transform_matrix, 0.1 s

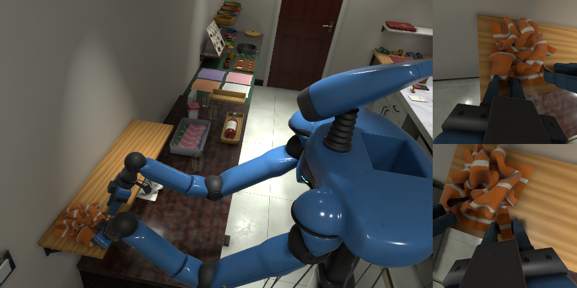R 747 10 318, 40 21 -89, 46 -89 0, 36. L 732 147 318, 59 -28 -75, -27 -95 14, 27. Base. Camera 282 816 1247, 9 -82 -57, -98 -16 7
right matrix: 0.796 0.456 0.399 0.747 0.406 -0.890 0.208 0.010 0.450 -0.004 -0.893 0.318; gripper: 0.036
left matrix: 0.758 -0.271 0.594 0.732 -0.119 -0.952 -0.283 0.147 0.642 0.144 -0.754 0.318; gripper: 0.027
base: 0.000 0.000 0.000

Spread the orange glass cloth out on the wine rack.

right matrix: 0.792 0.456 0.406 0.748 0.408 -0.890 0.204 0.010 0.454 0.004 -0.891 0.313; gripper: 0.032
left matrix: 0.757 -0.270 0.595 0.734 -0.118 -0.952 -0.282 0.146 0.642 0.143 -0.753 0.316
